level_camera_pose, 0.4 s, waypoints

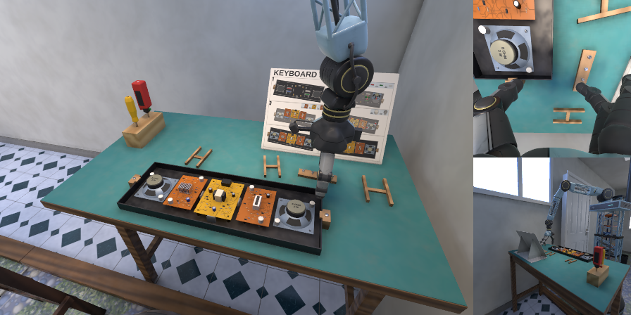R 221 437 495, 1 100 0, 32 0 95, 104, tips 0 -69 176, 30 125 157, 0 58 178, -30 124 157. Base. Camera 523, -2 60 80, 100 4 0
R555609374501600500532500595104t500500500i500500500m500500500r500500500 B500500500

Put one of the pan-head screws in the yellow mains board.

R558610377500600500546500589074t500513500i500501500m500482490
